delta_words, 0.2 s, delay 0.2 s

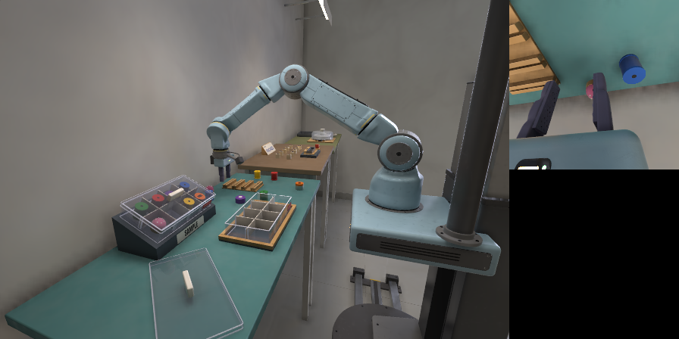R -138 298 960, -1 100 0, -37 0 -93, 44. Camera 375, -1 27 96, 100 3 0

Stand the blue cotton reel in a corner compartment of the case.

R left 37 down 3 near 36 tipaway 0
